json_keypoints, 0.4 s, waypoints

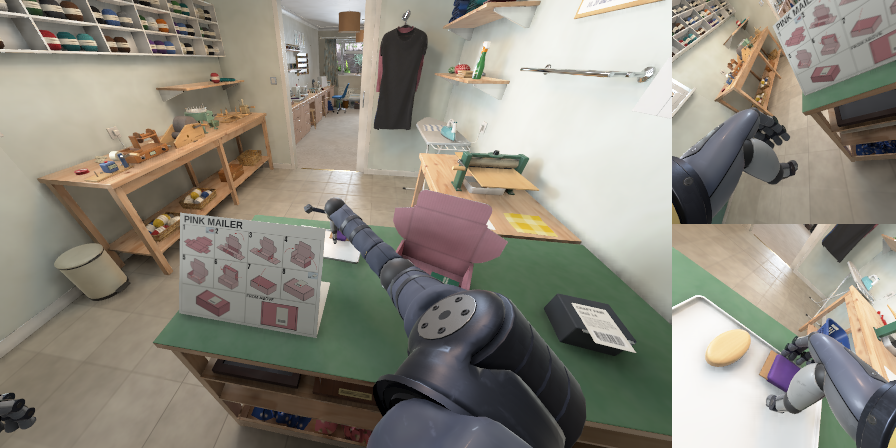R 595 -612 25, 0 0 -100, 50 -87 0, 68, tips 15 7 125, 21 89 126, 4 90 125, -13 88 121, -27 90 109. L 496 190 181, 11 -8 -99, -82 56 -14, 33, tips 15 -23 125, 21 -71 125, 4 -71 125, -13 -71 121, -27 -74 109. Base. Head -48 36. Camera 109 -65 613, 54 -60 -59, -74 -67 0
{"right": {"points": [594.7, -612.1, 145.1, 573.1, -574.2, 25.0, 617.0, -650.3, 25.2], "thumb": [15.1, 6.9, 124.6], "index": [20.9, 89.0, 125.6], "middle": [4.2, 90.4, 125.1], "ring": [-12.7, 88.4, 121.5], "little": [-27.4, 89.7, 108.7]}, "left": {"points": [482.5, 199.4, 300.0, 474.2, 205.0, 177.4, 517.9, 175.4, 184.7], "thumb": [14.9, -22.7, 124.7], "index": [21.1, -70.8, 125.4], "middle": [3.8, -71.4, 125.2], "ring": [-12.6, -71.4, 121.4], "little": [-27.4, -73.8, 108.9]}, "base": [0.0, 0.0, 0.000], "head": [-0.837, 0.630]}

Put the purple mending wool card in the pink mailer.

{"right": {"points": [592.5, -609.8, 139.8, 573.1, -575.8, 19.8, 612.3, -643.7, 19.8], "thumb": [15.2, 16.1, 124.6], "index": [20.9, 84.9, 125.6], "middle": [4.2, 87.3, 125.1], "ring": [-12.7, 84.6, 121.5], "little": [-27.4, 86.5, 108.9]}, "left": {"points": [482.1, 199.4, 300.1, 473.8, 205.0, 177.6, 517.6, 175.3, 184.9], "thumb": [15.0, -22.5, 124.7], "index": [21.1, -70.2, 125.4], "ring": [-12.6, -70.7, 121.4], "little": [-27.4, -73.3, 108.9]}}
